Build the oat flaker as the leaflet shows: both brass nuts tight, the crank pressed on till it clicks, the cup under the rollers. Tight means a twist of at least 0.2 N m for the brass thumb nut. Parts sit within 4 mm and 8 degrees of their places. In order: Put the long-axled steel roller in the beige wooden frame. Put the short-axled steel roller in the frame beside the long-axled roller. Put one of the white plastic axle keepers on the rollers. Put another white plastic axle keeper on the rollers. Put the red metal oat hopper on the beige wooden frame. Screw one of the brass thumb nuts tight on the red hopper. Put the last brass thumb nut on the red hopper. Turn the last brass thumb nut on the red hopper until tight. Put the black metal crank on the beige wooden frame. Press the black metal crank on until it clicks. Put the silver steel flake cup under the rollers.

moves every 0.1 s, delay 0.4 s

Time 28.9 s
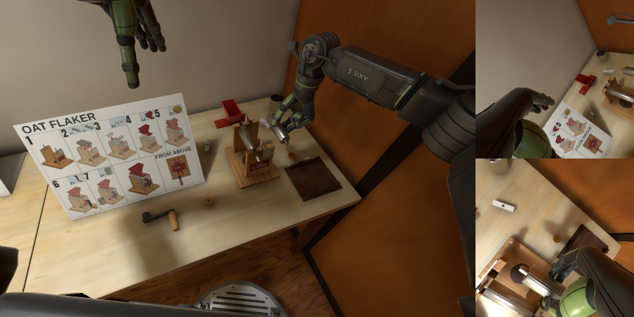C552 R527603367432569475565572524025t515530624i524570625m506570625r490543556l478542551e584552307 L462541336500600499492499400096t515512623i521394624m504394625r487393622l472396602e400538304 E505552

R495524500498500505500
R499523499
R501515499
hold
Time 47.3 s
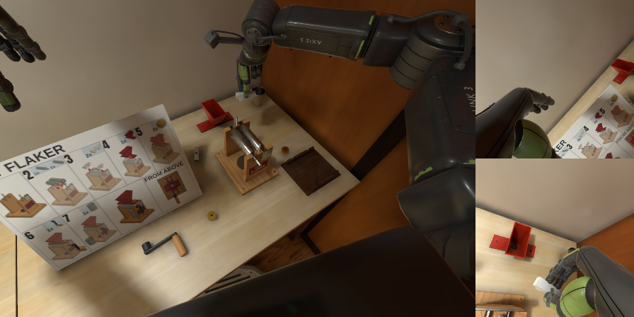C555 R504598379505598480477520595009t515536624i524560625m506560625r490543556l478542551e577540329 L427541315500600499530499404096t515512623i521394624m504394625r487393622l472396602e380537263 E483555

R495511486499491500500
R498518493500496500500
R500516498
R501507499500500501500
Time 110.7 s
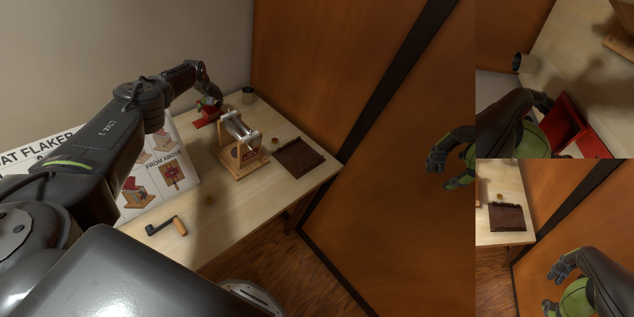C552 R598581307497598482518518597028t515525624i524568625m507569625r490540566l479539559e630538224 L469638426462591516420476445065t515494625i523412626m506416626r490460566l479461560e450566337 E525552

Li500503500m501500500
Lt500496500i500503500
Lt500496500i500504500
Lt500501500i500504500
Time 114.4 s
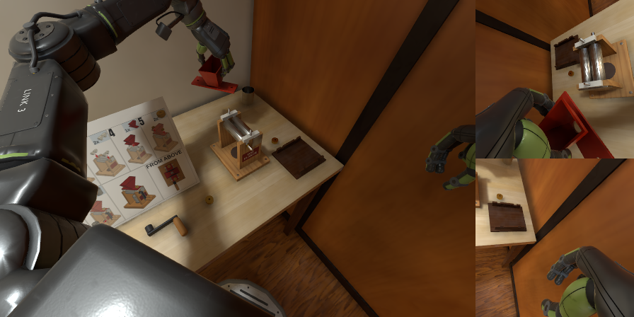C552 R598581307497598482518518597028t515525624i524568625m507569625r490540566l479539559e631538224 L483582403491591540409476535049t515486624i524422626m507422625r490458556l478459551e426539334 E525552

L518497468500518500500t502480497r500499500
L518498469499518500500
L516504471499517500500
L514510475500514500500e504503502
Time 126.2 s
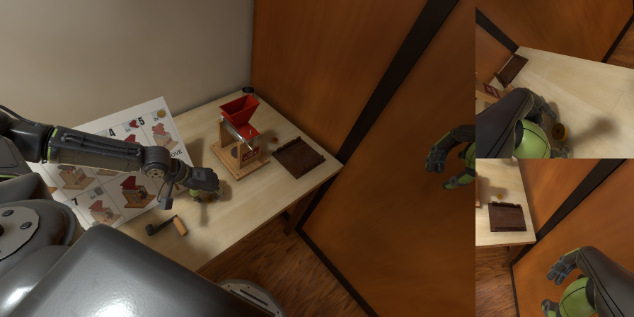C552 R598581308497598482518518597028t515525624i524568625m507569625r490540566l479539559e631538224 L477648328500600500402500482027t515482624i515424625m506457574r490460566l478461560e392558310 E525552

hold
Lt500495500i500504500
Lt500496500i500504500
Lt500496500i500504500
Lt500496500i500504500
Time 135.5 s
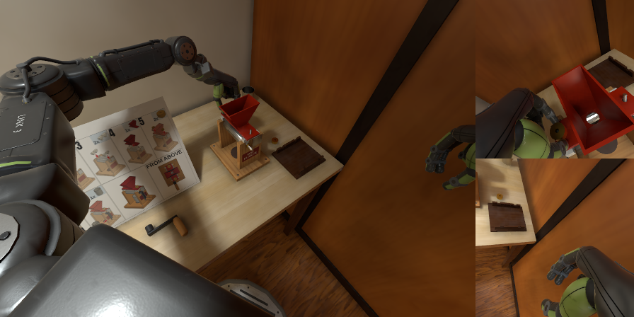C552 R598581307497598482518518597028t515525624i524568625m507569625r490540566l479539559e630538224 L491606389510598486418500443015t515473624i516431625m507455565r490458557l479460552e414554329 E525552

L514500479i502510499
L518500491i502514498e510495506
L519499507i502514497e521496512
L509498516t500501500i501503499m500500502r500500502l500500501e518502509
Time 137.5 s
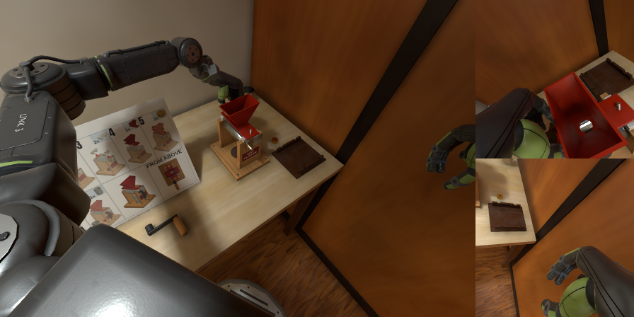C552 R598581308497598482518518597028t515525624i524568625m507569625r490540566l479539559e630538224 L496607388510598485418499443017t516477625i516434625m506456572r490459564l479461559e417553331 E525552

L480499488t497493498i500499500
L489498482t500499500
L504498482
L511499481
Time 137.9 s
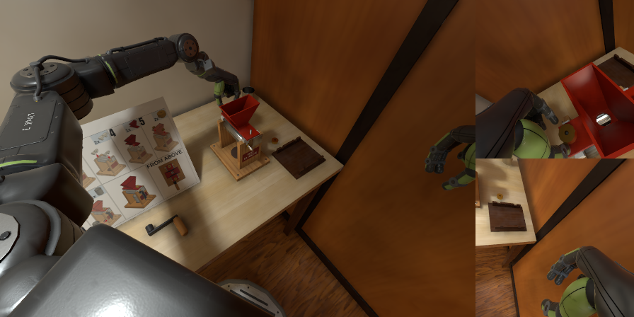C552 R598582308497598482518518597028t515525624i524568625m507569625r490540566l479539559e631538224 L491607393510598485418500443016t515476625i515432625m506456574r490460566l478461559e417554330 E525552

L514499481t501501500i502507499
L518499493i502511499
L520499508i501510499
L509499516i500502500
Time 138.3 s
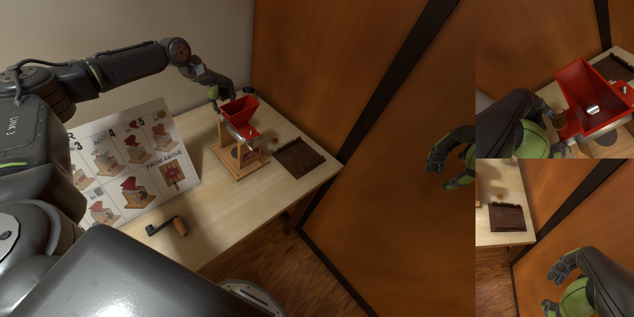C552 R598581307497598482518518597028t515525624i524568625m507569625r490540566l479539559e631538223 L490607386510599486418501442020t514475624i513423626m506457574r490460566l478461559e412553327 E525552

L495500517i499499500e511499506
L488499517
L487498515t494495499
L483499503t493491499i500499500
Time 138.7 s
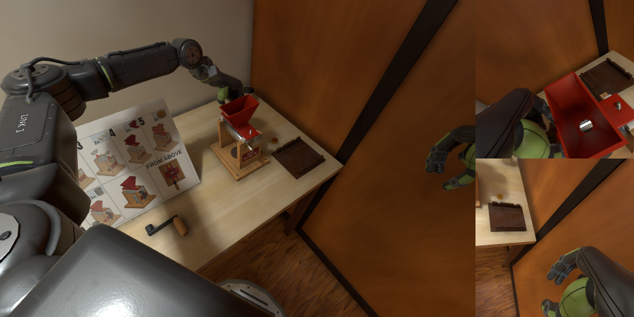C552 R598581308497598482518518597028t515525624i524568625m507569625r490540566l479539559e630538224 L496607388510598485418500443016t517477624i516434625m506457574r490460566l478461559e417554331 E525552

L481499489
L490499482t500499500
L504498482
L511499481t502502500
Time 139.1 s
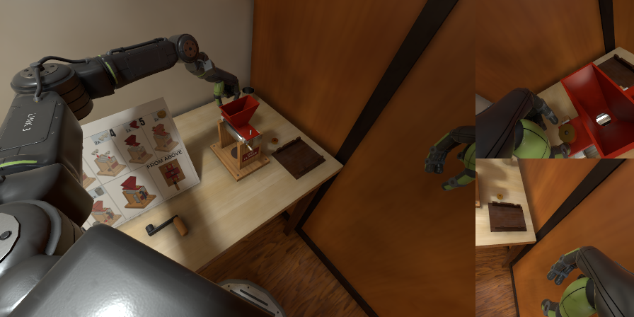C552 R598582308497598482518518597028t515525624i524568625m507569625r490540566l479539559e631538224 L491608393510598485418500443016t514475624i515432625m506457574r490460566l478461559e417554330 E525552

L514499480t501501500i501507500
L517499493i502510499
L519499508i501510499
L509499516i500502499
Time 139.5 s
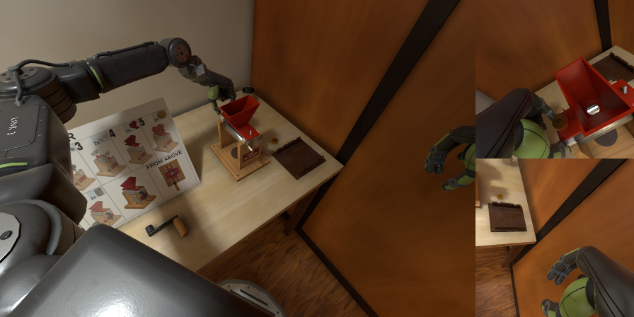C552 R598582307497598482518518597028t515525624i524568625m507569625r490540566l479539559e631538223 L491607386510599486418501442019t514474624i513424626m506457574r490460566l478461559e412554327 E525552

L495499517i500499500
L489499517
L487499515t494495499
L483499503t494492499e492498496
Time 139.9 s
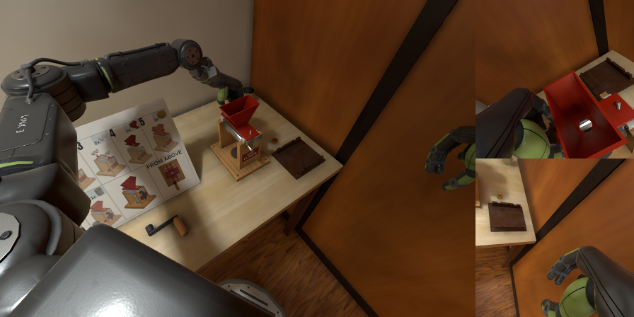C552 R598582308497598482518518597028t515525624i524568625m507569625r490540566l479539559e630538224 L496607388510598485418500443016t517476624i515434625m506457574r490460566l478461559e417554331 E525552

L480499489t497493499e481494491
L490498483t500499500e484495492
L504498482e493498496
L511498481e498499499
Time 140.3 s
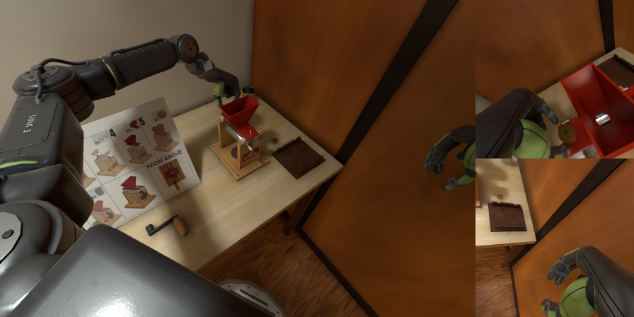C552 R598582308497598482518518597028t515525624i524568625m507569625r490540566l479539559e631538224 L491608393510598485418500443016t515475624i515432625m506457574r490460566l478461559e417555330 E525552

L514500480t501501500
L518499492i502510499
L520498508i501510499
L509499516i500502500
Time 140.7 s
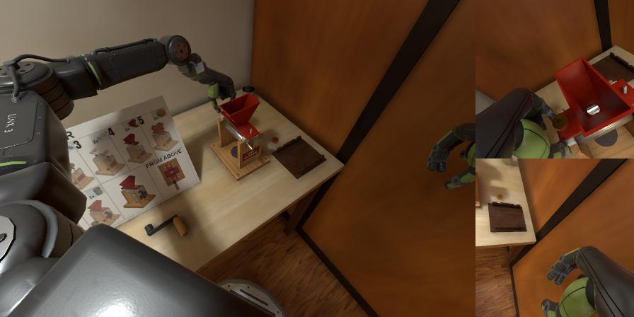C552 R598580307497598482518518597028t515525624i524568625m507569625r490540566l479539559e631537223 L490606386510599486418501442019t514474624i514423626m506457574r490460566l478461559e412551327 E525552

L495500516i500499500
L491499510
L495499505t494496499
Lt493493499
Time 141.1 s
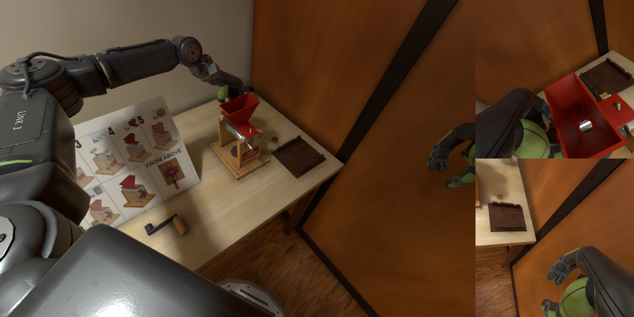C552 R598580308497598482518518597028t515525624i524568625m507569625r490540566l479539559e630537224 L497606388510598485418500443016t517476624i516434625m506457574r490460566l478461559e417552331 E525552

Lt493492499
Lt494491499
L498499505t496490498
L495499511t497489498
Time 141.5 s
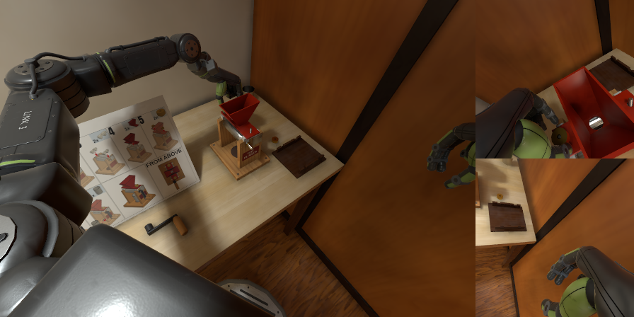C552 R598580308497598482518518597028t515525624i524568625m507569625r490540566l479539559e631537224 L495606391510598485418500443021t518480625i516432625m506457574r490460566l478461559e418552331 E525552

L488499504t499489498
L480498490t501492499
L485498483t503502500
L500498482t503505501
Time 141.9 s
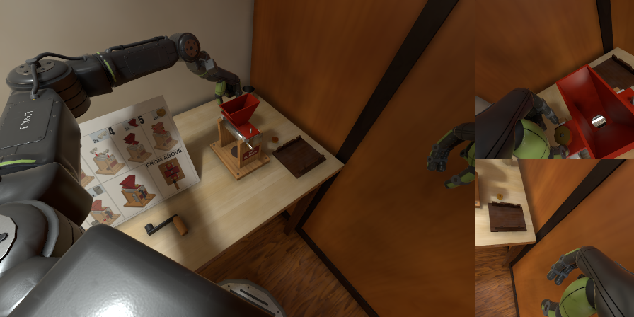C552 R598580308497598482518518597028t515525624i524568625m507569625r490540566l479539559e631537224 L493606393510598486418500443016t511476624i516432625m506457574r490460566l478461559e419553331 E525552

L510499482
L513500480t501503501
L517500488i502510499
L521499504i501511499
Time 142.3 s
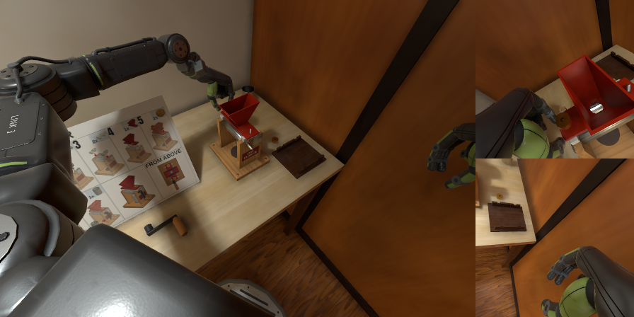C552 R598580307497598482518518597028t515525624i524568625m507569625r490540566l479539559e631537224 L489606389510599487419501442015t514472623i514426626m506457574r490460566l478461559e412553327 E525552

L513498514i500504500
L498499517i499500500
L489499517i499498500
L488499517i500498500e506499503
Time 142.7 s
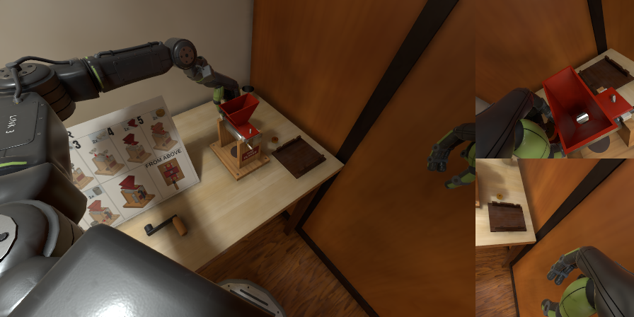C552 R598580307497598482518518597028t515525624i524568625m507569625r490540566l479539559e630537224 L496606386510599486418500443015t515475624i516433625m506457574r490460566l478461559e415553330 E525552

L485499507t493493498
L480499493t495492498
L486499483t499497499
L500498482t501500500
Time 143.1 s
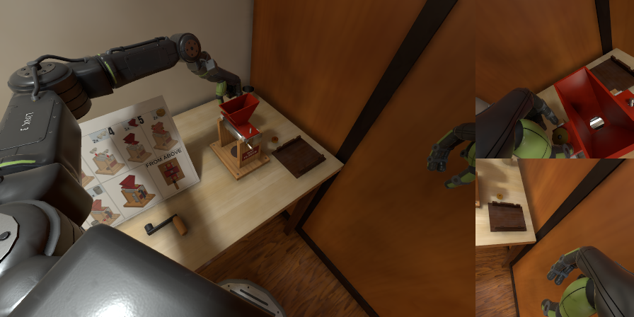C552 R598580308497598482518518597028t515525624i524568625m507569625r490540566l479539559e631537225 L493606393510598485418499443021t517481625i515432625m506457574r490460566l478461559e418553332 E525552

L510498481t502501501i500501500
L513499479i501506500
L516500489i502510499
L520499505i501511499
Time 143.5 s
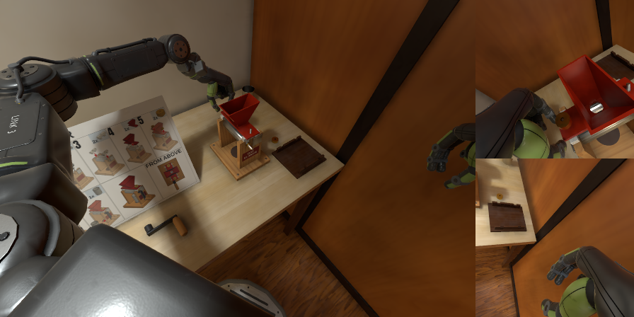C552 R598580307497598482518518597028t515525624i524568625m507569625r490540566l479539559e631537224 L489606389510599487418501442017t514474624i514427626m506457574r490460566l478461559e412553327 E525552

L513499514i500504499
L498499517i500499500
L490499517t499500500
L488499517t495496499
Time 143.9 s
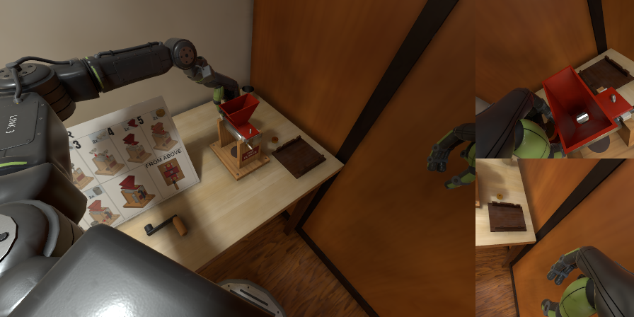C552 R598580307497598482518518597028t515525624i524568625m507569625r490540566l479539559e631537224 L495606386510599486418500443015t515475624i515433625m506457574r490460566l478461559e415553330 E525552

L485499507e496497498
L480499492t496492498
L486498483t499498499
L500498482t501500500
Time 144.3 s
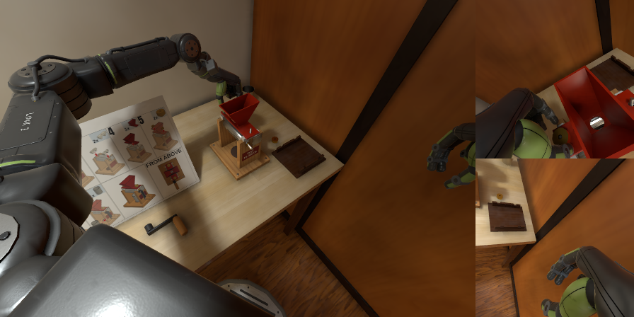C552 R598580308497598482518518597028t515525624i524568625m507569625r490540566l479539559e631537225 L493606393510598485418500443021t517481625i515432625m506457574r490460566l478461559e418554332 E525552

L510499482
L513499479
L517499488i502510499
L521499504i501511498
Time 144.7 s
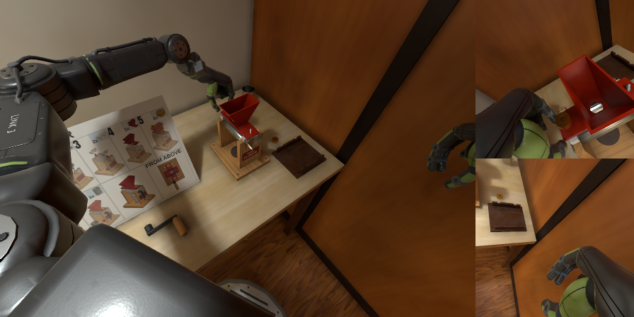C552 R598580307497598482518518597028t515525624i524568625m507569625r490540566l479539559e631537224 L488606389510599487418500442017t514474624i514427626m506457574r490460566l478461559e412552327 E525552

L513499514i500504499
L498500517i500499500
L489499517
L488499517t495496500
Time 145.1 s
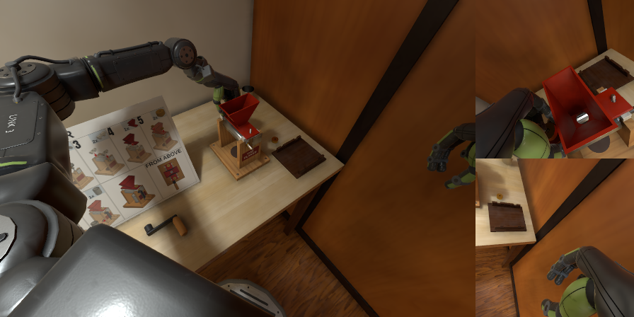C552 R598580307497598482518518597028t515525624i524568625m507569625r490540566l479539559e631537224 L496606386510599486418500443015t515475624i515433625m506457574r490460566l478461559e415552330 E525552

L485499507t493493499
L480499493t495492499
L486499484t499497499
L500498482t501500500
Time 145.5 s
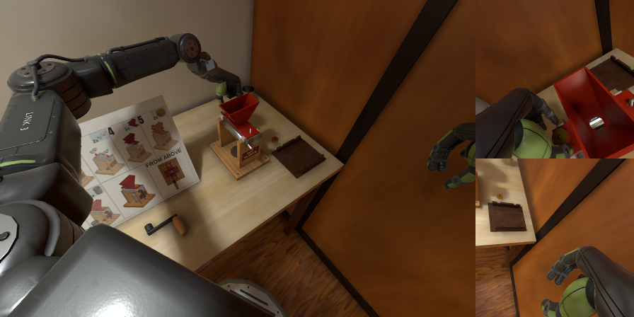C552 R598580308497598482518518597028t515525624i524568625m507569625r490540566l479539559e631537225 L493606393510598485418500443021t518481625i515432625m506457574r490460566l478461559e418554332 E525552

L510498481e496494498
L512499479i501505500
L516499488t501501500i502510499
L521498505i501511499
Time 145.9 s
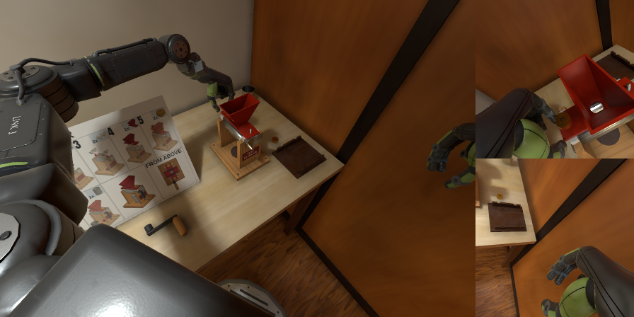C552 R598580307497598482518518597028t515525624i524568625m507569625r490540566l479539559e631537224 L489606389510599487418501442017t514473624i514427626m506457574r490460566l478461559e412553327 E525552

L514499515i500504499
L498500517i500499500
L489499517
L487499517t495496500
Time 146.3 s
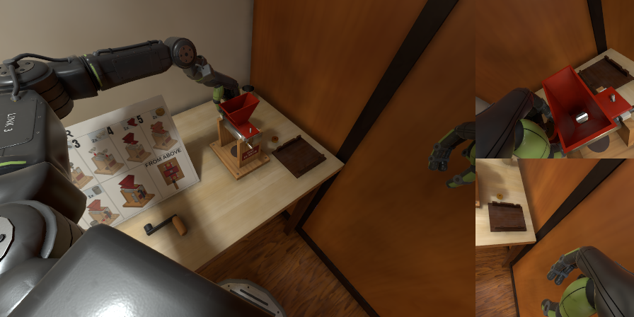C552 R598579307497598482518518597028t515525624i524568625m507569625r490540566l479539559e631537224 L496605386510599486418500443015t515475624i515433625m506457574r490460566l478461559e415552330 E525552

L484499507t493492499
L480499493t495491498
L486499484t499497499
L501498482t501501500
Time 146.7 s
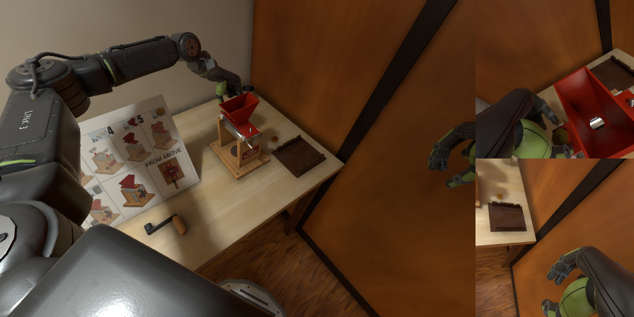C552 R598579308497598482517518597028t515525624i524568625m507569625r490540566l479539559e631537225 L493606393510598485418500443022t518481625i516432625m506457574r490460566l478461559e418553332 E525552

L510498481
L512499479
L516499488i502510499
L520499504i501511499e520497511
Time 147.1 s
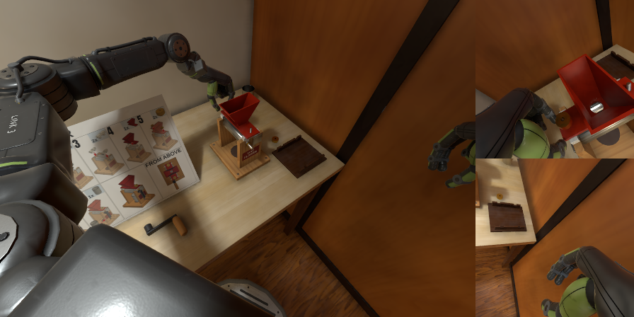C552 R598579307497598482518518597028t515525624i524568625m507569625r490540566l479539559e631537224 L489605389510599486418501442016t514473624i514427626m506457574r490460566l478461559e412553327 E525552

L513499515i500504500
L499500518i499499500
L490500516
L488498516t496495499i500498500
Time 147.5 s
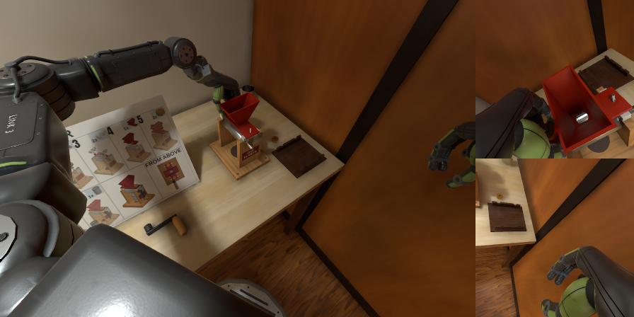C552 R598580307497598482518518597028t515525624i524568625m507569625r490540566l479539559e631537224 L495606386510599486418500443015t515475624i516433625m506457574r490460566l478461559e415553330 E525552

L484498507t494492499
L480499493t496491499
L486499483t499498500
L501498482
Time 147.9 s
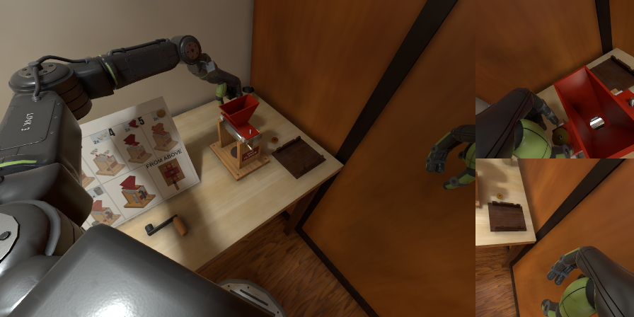C552 R598581308497598482518518597028t515525624i524568625m507569625r490540566l479539559e631538224 L493607393510598485418500443022t517481625i515432625m506457574r490460566l478461559e418554331 E525552

L510498481t501502500i500501500
L513499479i501505499
L516500489i502510499
L520499505i502511499
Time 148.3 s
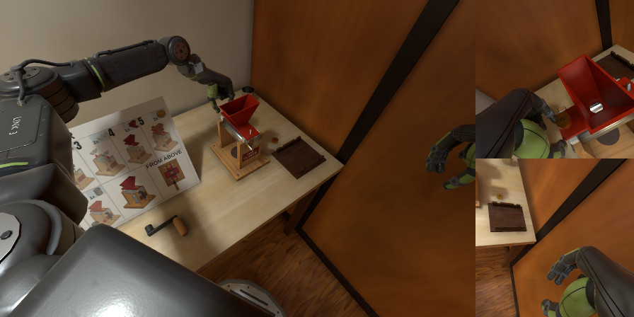C552 R598581307497598482518518597028t515525624i524568625m507569625r490540566l479539559e631538224 L489607389510599487418500442017t514474624i514427626m506457574r490460566l478461559e412554327 E525552

L513498515i500504500
L498499517i499499500
L492499512i499498500
L494499506i500498500
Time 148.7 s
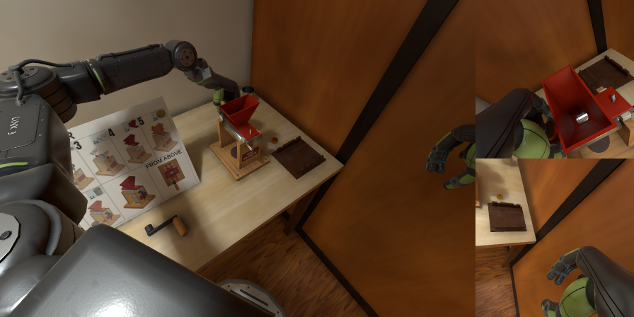C552 R598581307497598482518518597028t515525624i524568625m507569625r490540566l479539559e631538224 L496607386510599486418500443015t515475624i516433625m506457574r490460566l478461559e415554330 E525552

Lt494493499
Lt494492499
Lt494491499
L499498504t495490498
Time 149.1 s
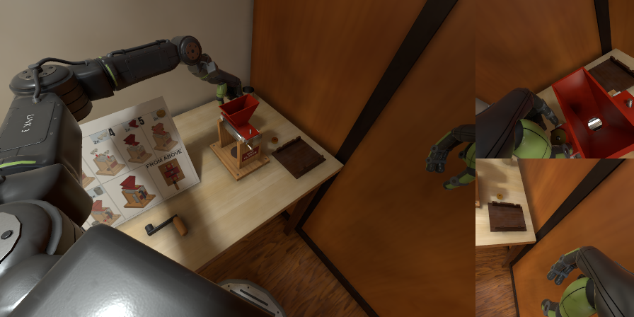C552 R598581308497598482518518597028t515525624i524568625m507569625r490540566l479539559e631538224 L495607391510598485418499443021t519480625i515432625m506457574r490460566l478461559e417555331 E525552

L495498510501500500500t496489498
L489499507t497488498e499498500
L482499493t500490498e485496493
L484498484t502501500
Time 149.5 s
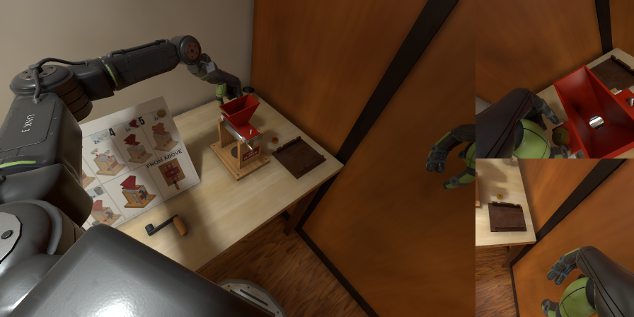C552 R598581308497598482518518597028t515525624i524568625m507569625r490540566l479539559e631538224 L494607391510598485418499443021t514480625i515432625m506457574r490460566l478461559e418555331 E525552

L497498482t503505501
L508498482
L512499480t502504501
L515500486i502510499
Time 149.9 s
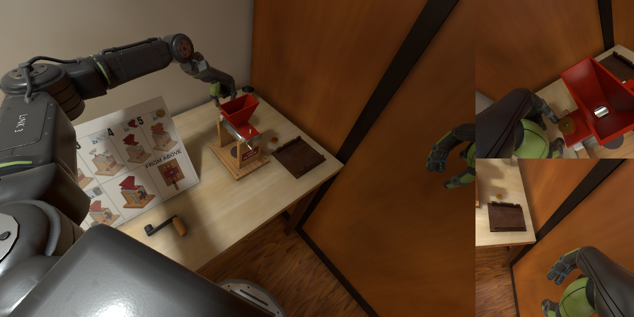C552 R598580307497598482517518597028t515525624i524568625m507569625r490540566l479539559e630537224 L488607390510599486418500442010t512469623i515431625m506457574r490460566l478461559e413553328 E525552

L520499501i502511499
L516499513
L501499517i499500500
L490500516i499498500
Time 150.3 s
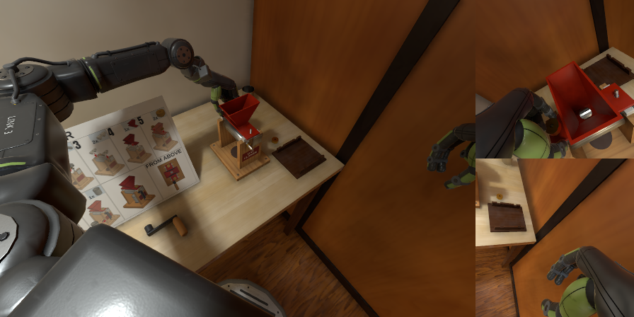C552 R598580307497598482518518597028t515525624i524568625m507569625r490540566l479539559e630537224 L492607384510599486418500442017t515475624i515428626m506457574r490460566l478461559e411553327 E525552

L488499517t496497499
L486498510t494493499
L481499495t495492499
L484499485
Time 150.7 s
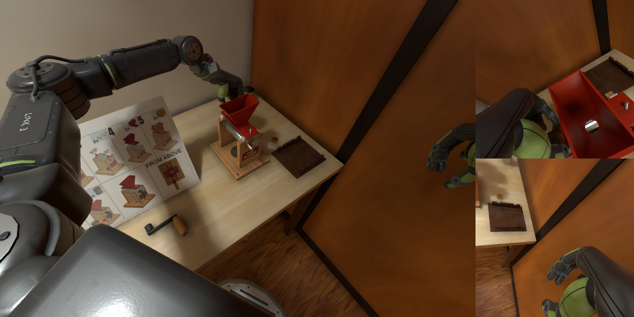C552 R598580308497598482517518597028t515525624i524568625m507569625r490540566l479539559e630537224 L495607391509598485418499443021t520480625i515433625m506457574r490460566l478461559e417554331 E525552

L497498482t501500500
L508498482e496495498
L512499480
L516499486i502509499
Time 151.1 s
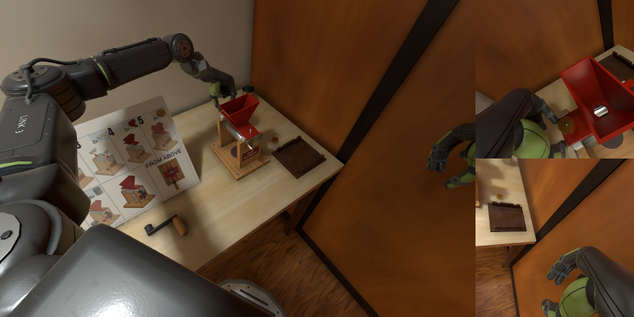C552 R598580307497598482517518597028t515525624i524568625m507569625r490540566l479539559e631537224 L488607390510599486418500442015t513474624i515431625m506457574r490460566l478461559e413554328 E525552

L520499500i502511499
L516499513
L501500517i500501500
L490499516i500498500
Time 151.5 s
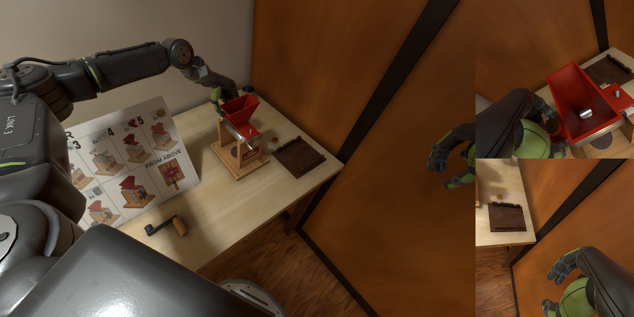C552 R598580307497598482518518597028t515525624i524568625m507569625r490540566l479539559e630537224 L492607384510599486418500442017t515474624i515428626m506457574r490460566l478461559e412553327 E525552

L488499517t496497499
L486499510t493494499
L481499496t494492499i499499500
L484499485t498496499
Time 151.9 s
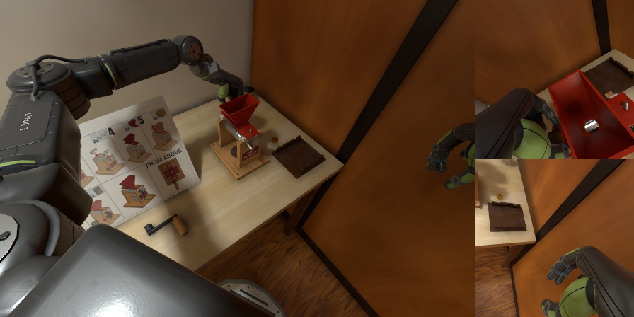C552 R598580308497598482517518597028t515525624i524568625m507569625r490540566l479539559e630537224 L495607390509598485418499443020t520480625i516433625m506457574r490460566l478461559e417554331 E525552

L497498482t501499500
L508498482t502501500
L512499480i501505500
L515499486i502509499e504495503
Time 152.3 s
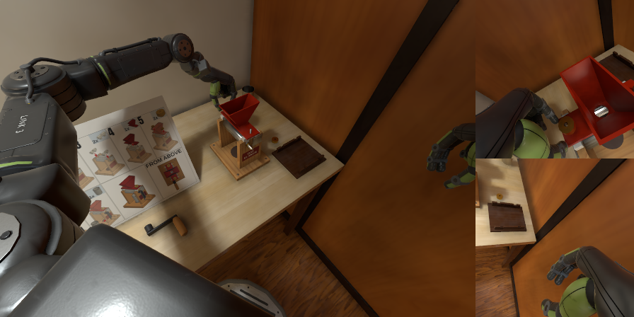C552 R598580307497598482517518597028t515525624i524568625m507569625r490540566l479539559e630537224 L488607390510599486418500442015t513474624i515431625m506457574r490460566l478461559e413554328 E525552

L520499501i502511499
L516498513
L501499517i500501500
L492500513i500498500
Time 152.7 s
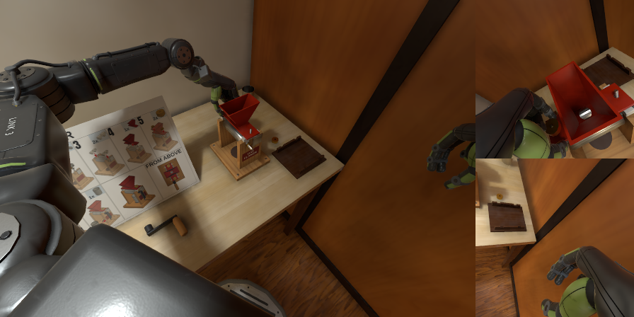C552 R598580307497598482518518597028t515525624i524568625m507569625r490540566l479539559e630537224 L492606384510599486418500442017t515475624i515429626m506457574r490460566l478461559e412552327 E525552

L493499507
Lt494494499
Lt494492499
Lt494491499
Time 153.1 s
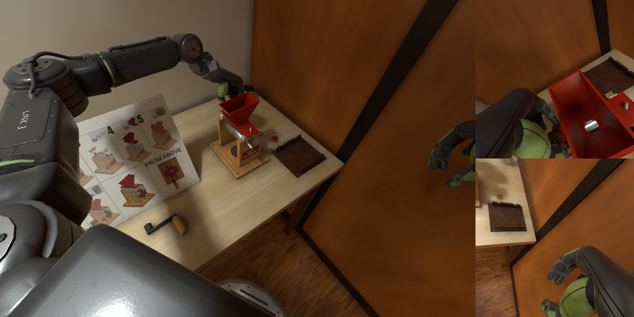C552 R598579308497598482517518597028t515525624i524568625m507569625r490540566l479539559e630537225 L495605390510598485418499443020t520480625i516433625m506457574r490460566l478461559e417552331 E525552

L499499503t494490499
L496499509t495489498i499500500
L491499509t496488498
L483499497t499489498
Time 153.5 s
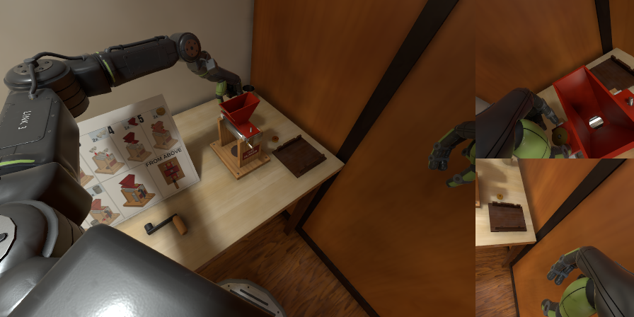C552 R598579308497598482517518597028t515525624i524568625m507569625r490540566l479539559e631537225 L495605391510598486418500442021t516480625i516432625m506457574r490460566l478461559e417552331 E525552

L481499485t502499500
L494498482t503505501
L507498482t503506501
L512499480i501503500
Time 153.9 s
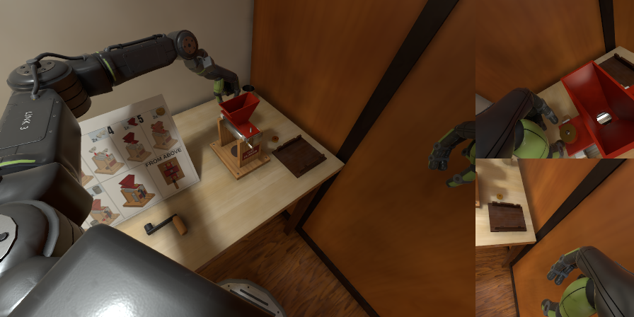C552 R598579308497598482517518597028t515525624i524568625m507569625r490540566l479539559e630537224 L490606392510598486418500443010t511469623i515432625m506457574r490460566l478461559e415553330 E525552

L515499484t501502500i502509499
L520499497i502512499
L518498511
L504500517i500501500e517500509
